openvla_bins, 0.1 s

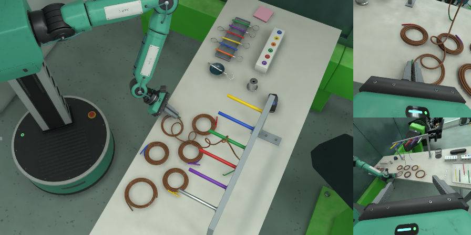R -552 124 1252, 90 12 41, 0 96 -27, 110. L -7 -12 1790, 73 53 43, -36 83 -42, 7. Camera 2454, -1 -46 -89

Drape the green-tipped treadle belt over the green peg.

128 128 128 128 128 128 255 128 128 128 128 128 128 0
